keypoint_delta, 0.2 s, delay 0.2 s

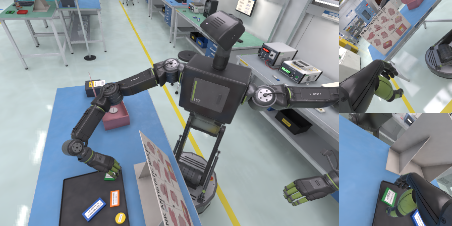R -235 803 444, 1 100 1, 100 -1 0, 69, tips 15 6 124, 21 89 126, 4 90 125, -12 90 122, -28 91 108. L 563 696 309, -1 100 -1, 100 1 5, 40, tips 15 -19 125, 21 -74 125, 4 -75 125, -12 -75 121, -28 -77 109. Base. Camera 855, 5 67 74, 100 -8 0

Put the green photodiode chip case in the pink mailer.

R500535500495499499504500499t500499500i500500500m500499500r500500500l500500500 L500500499495500501504500501t500500500i500501500r500500500l500500500
